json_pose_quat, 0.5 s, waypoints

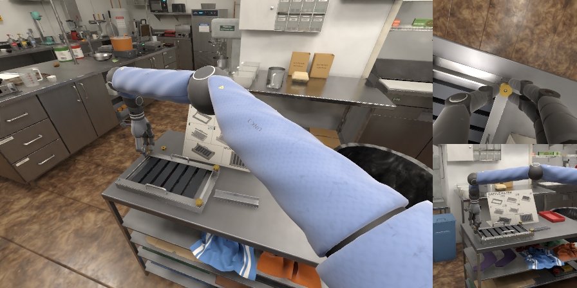R 936 214 62, 0 0 -100, 97 -23 0, 16, tips 0 -21 177, 15 17 178, -15 17 178. Head -9 35. Camera 145 -14 632, 80 -12 -58, -15 -99 0
{"arm": {"position": [0.936, 0.214, 0.062], "rotation": [0.000, 0.783, 0.622, 0.003], "gripper": 0.016, "thumb": [0.000, -0.021, 0.177], "index": [0.015, 0.017, 0.178], "middle": [-0.015, 0.017, 0.178]}, "head": [-0.154, 0.617]}

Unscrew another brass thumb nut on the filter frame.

{"arm": {"position": [0.936, 0.213, 0.063], "rotation": [0.000, 0.388, 0.921, 0.005], "gripper": 0.000, "thumb": [0.000, -0.009, 0.172], "index": [0.015, 0.009, 0.175], "middle": [-0.015, 0.011, 0.176]}}
